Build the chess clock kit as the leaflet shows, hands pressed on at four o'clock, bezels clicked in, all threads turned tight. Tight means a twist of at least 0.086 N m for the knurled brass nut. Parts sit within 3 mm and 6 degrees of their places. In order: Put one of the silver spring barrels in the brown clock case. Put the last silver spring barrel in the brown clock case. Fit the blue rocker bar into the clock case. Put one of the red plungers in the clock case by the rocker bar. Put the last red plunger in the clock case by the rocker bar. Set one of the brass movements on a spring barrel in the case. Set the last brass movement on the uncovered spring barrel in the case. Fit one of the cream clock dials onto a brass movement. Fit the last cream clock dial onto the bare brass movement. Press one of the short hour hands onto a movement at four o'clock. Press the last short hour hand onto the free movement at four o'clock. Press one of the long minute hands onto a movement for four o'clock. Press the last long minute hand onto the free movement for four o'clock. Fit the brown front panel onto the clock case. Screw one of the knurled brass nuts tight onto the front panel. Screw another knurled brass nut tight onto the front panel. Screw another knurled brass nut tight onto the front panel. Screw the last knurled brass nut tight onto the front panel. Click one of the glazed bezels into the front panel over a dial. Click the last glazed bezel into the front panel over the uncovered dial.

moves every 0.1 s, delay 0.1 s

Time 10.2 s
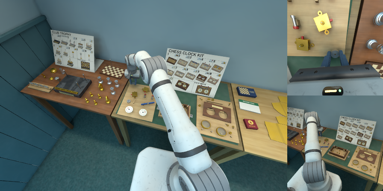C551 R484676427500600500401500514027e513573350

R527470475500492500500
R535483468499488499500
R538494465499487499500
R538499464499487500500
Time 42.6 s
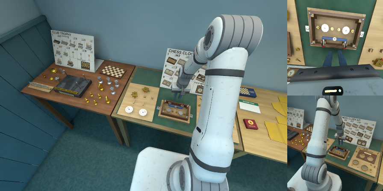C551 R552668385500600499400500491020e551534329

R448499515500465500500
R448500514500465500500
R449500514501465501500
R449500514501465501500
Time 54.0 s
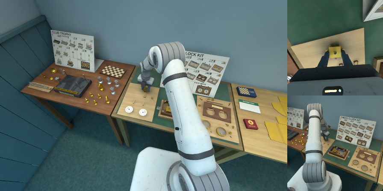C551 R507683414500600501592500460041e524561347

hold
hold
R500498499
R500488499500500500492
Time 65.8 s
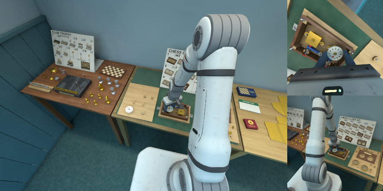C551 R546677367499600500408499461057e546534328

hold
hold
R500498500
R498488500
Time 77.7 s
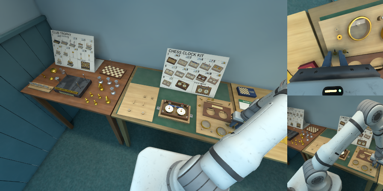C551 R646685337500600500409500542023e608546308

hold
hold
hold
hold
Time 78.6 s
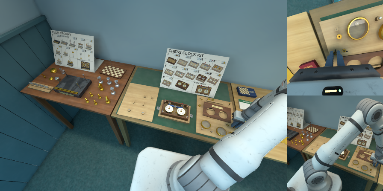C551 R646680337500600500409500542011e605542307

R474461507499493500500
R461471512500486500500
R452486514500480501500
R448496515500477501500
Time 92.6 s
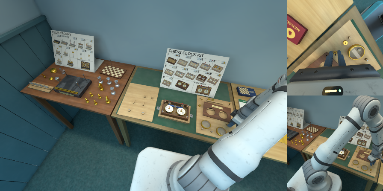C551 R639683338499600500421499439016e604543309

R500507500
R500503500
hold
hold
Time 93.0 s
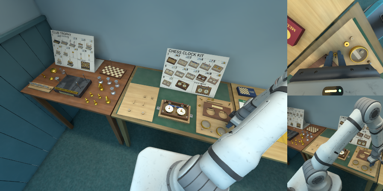C551 R639685338499600500421500439016e605544310

R500500499499500500485
hold
R500500500
hold
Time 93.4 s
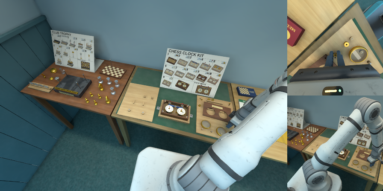C551 R639685338499600499421499439011e605544310

hold
hold
R499488500
R497476501
R490465503500504500500
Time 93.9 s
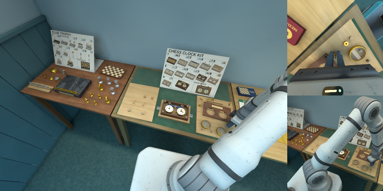C551 R639680338499600500421499439011e602541309

R480463506500510500500
R469471509500523500500
R461483511500535500500
R458493513500542500500
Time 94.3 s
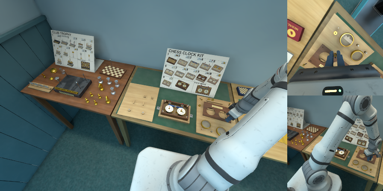C551 R626668342500600500406500467011e590531306

R457498514500543501500
R456500514500543501500
R456500513500544500500
R456500513500544500500
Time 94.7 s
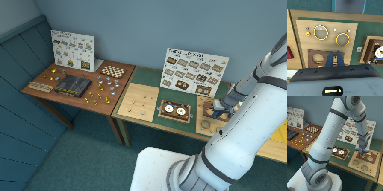C551 R608667348500600500405500531011e580528310

R456500513501544501500
R456500514501544501500
R456500513500543501500
R456500513500543501500
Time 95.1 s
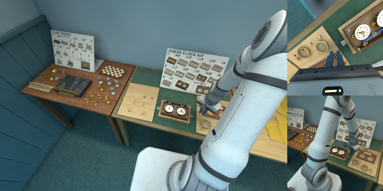C551 R586667355500600500449500586011e570527314

R456500513500544501500
R456500514500544500500
R456500514500544500500
R456500513501544501500
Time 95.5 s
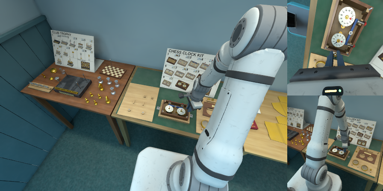C551 R570667360500600500504500600011e559527317

R456500513501543501500
R457501513500542501500
R460502512500540501500
R468505510500529501500
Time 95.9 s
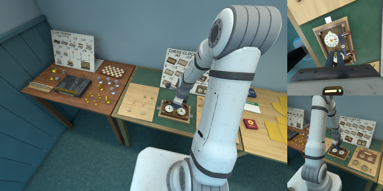C551 R551668365500600500561500579011e549528320

R478507507500517501500
R489506503500508500500
hold
hold
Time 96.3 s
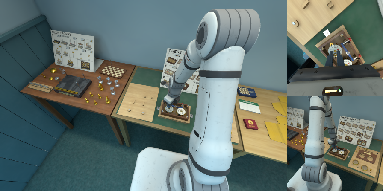C551 R545670367500600500573500568011e546529323

hold
hold
R499502501500496500500
R499505501500493499500
R499508501500495499500
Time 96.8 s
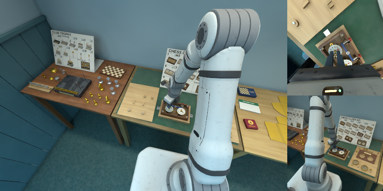C551 R545671368500600500571500571011e545530324

R500510501501498500500
R500510500
R500509500
R500506500
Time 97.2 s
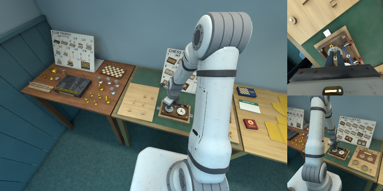C551 R545675368500600501568499573011e545532327

hold
hold
hold
R500502500500500500510
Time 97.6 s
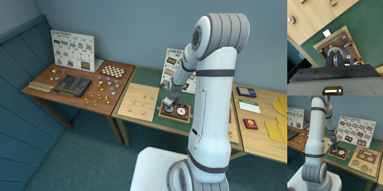C551 R545676368500600501568499573011e545533327

R500502500499500500508
hold
hold
R500499499
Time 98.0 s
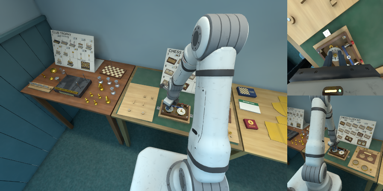C551 R545676368500600500568500573019e545533328

R502495498
R503492497
R503494497
hold
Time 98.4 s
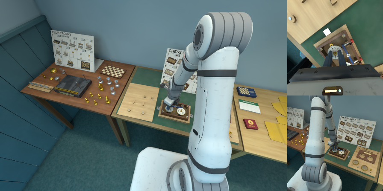C551 R546674367500600500568500573019e546532326

hold
hold
R500500500501500500490
hold
R500499500500500500500
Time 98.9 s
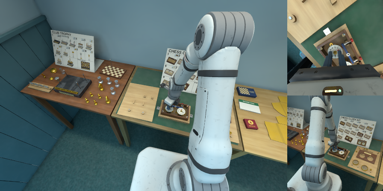C551 R546674367500600501568499573019e546531326

hold
R500501500
R500504500
R500508500
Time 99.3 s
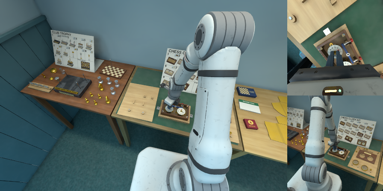C551 R546674367500600501568499573007e546532326

R500509500
R500511500
R500513500
R500514500
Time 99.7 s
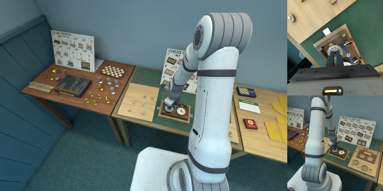C551 R546675368500600501568499573007e546532327

hold
hold
R500510500
R500506500
R500501500
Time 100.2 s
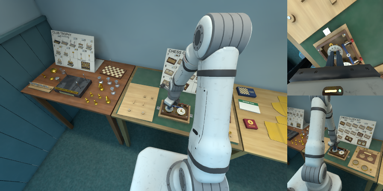C551 R546675367500600501568499573007e546532327

R500497500
hold
hold
R500499500
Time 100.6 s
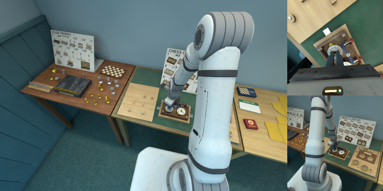C551 R546674367500600501568499573007e546532326

hold
hold
hold
R500500500500500500512
hold
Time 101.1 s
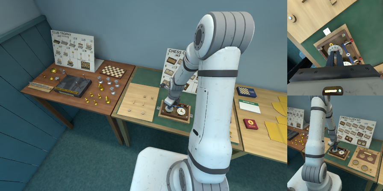C551 R546674367500600501568499573007e546531326

hold
hold
R499501501
R498502502
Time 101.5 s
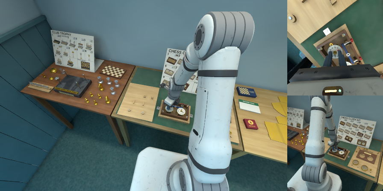C551 R546674367500600501568499573019e546532326

R497503502
R498503502
R499503501
hold
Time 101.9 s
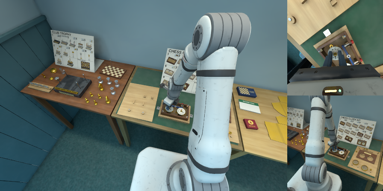C551 R545675368500600501568499573019e545533327

hold
hold
R500500500500500500481
hold
hold
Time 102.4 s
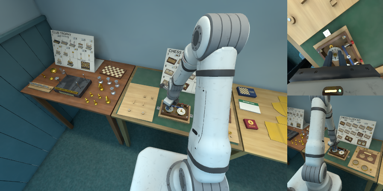C551 R545676368500600501568499573013e545533327

hold
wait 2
R500499500
R500498500
R500497500
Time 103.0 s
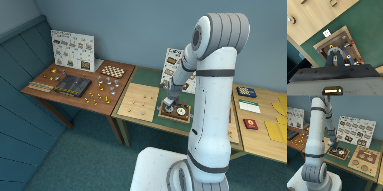C551 R545675368500600501568499573011e545533327

hold
hold
hold
R500502500
R500503500
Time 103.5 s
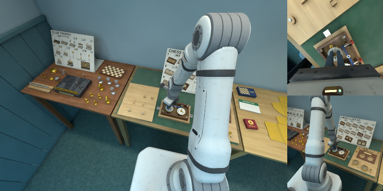C551 R545676368500600501568499573011e545533327

R500502500
hold
hold
R500501500500500500510
R500501500500500500508
